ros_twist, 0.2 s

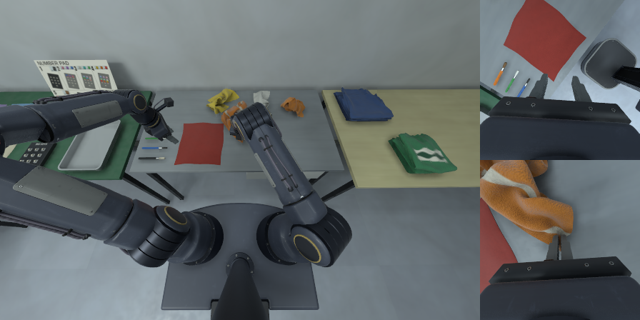R 613 -7 17, 26 -6 -96, -23 -97 -1, 4. L 445 286 263, 17 -17 -97, -85 -52 -6, 48. Base. Head 0 62. Camera 37 2 813, 47 0 -88, 0 -100 0

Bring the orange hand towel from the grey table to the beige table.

right_twist: {linear: {x: 0.000, y: 0.000, z: 0.000}, angular: {x: 0.00, y: 0.00, z: 0.00}}
right_gripper: {position: 0.000}
left_twist: {linear: {x: 0.000, y: 0.000, z: 0.000}, angular: {x: 0.00, y: 0.00, z: 0.00}}
left_gripper: {position: 0.048}
cmd_vel: {linear: {x: 0.000, y: 0.000}, angular: {z: 0.00}}
head: {pan: 0.00, tilt: 0.00}
